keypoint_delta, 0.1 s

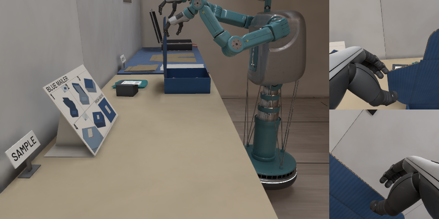R 5 33 1895, -41 91 3, -91 -41 5, 43, tips 15 18 124, 21 76 125, 4 76 125. L 42 127 1614, -16 82 55, 96 -1 29, 42, tips 15 -18 124, 21 -75 125, 4 -75 125. Base. Camera 503, -1 34 94, 100 2 0

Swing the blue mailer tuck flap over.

R497502500500500500507505500t500502500i500499500m500499500 L500500500504500501496500499t500500500i500500500m500500500 B500500500
